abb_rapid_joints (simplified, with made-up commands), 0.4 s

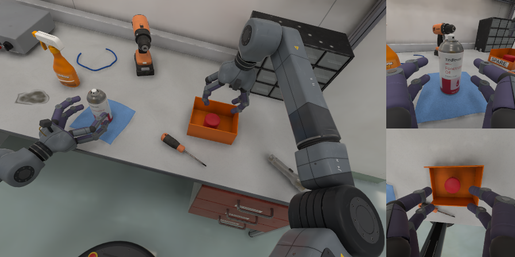R joints 76 41 -65 64 -101 95 -73, 741 -241 164, 3 12 -99, 5 -99 -11, 80, tips 22 -49 175, 22 49 176, -22 49 176, -22 -49 176. L joints -28 39 -3 117 -129 -6 -108, 604 195 86, 95 -29 -5, -29 -96 0, 100, tips 22 60 176, 22 -59 176, -22 -60 176, -22 59 176. Torso joints 690. Camera 223 -178 707, 57 1 -82, 22 -97 14
T_ROB_R: MoveAbsJ [75.7,41.0,-64.7,63.8,-101.1,95.3,-73.0], v10, fine, tool0;
T_ROB_R: g_MoveTo 79.7;
T_ROB_R: Set_thumb [22.1,-49.4,175.4];
T_ROB_R: Set_index [22.1,49.5,175.6];
T_ROB_R: Set_middle [-22.1,49.3,175.7];
T_ROB_R: Set_ring [-22.1,-49.1,175.7];
T_ROB_L: MoveAbsJ [-27.7,39.0,-3.4,116.5,-129.0,-5.6,-108.5], v10, fine, tool0;
T_ROB_L: g_MoveTo 100.0;
T_ROB_L: Set_thumb [21.9,59.8,176.1];
T_ROB_L: Set_index [22.1,-59.4,176.0];
T_ROB_L: Set_middle [-22.1,-59.5,175.9];
T_ROB_L: Set_ring [-22.1,59.3,175.6];
Set_torso [690.3];

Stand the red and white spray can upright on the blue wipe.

T_ROB_R: g_MoveTo 80.0;
T_ROB_R: Set_thumb [22.2,-49.4,175.4];
T_ROB_R: Set_index [22.1,50.5,175.5];
T_ROB_R: Set_middle [-22.1,49.3,175.8];
T_ROB_R: Set_ring [-22.1,-49.5,175.7];
T_ROB_L: MoveAbsJ [-44.8,42.6,8.2,127.9,-125.5,-8.1,-108.3], v200, fine, tool0;
T_ROB_L: g_MoveTo 100.2;
T_ROB_L: Set_thumb [21.9,59.7,176.3];
T_ROB_L: Set_index [22.1,-60.2,175.7];
T_ROB_L: Set_middle [-22.1,-60.4,175.6];
T_ROB_L: Set_ring [-22.1,59.9,175.4];
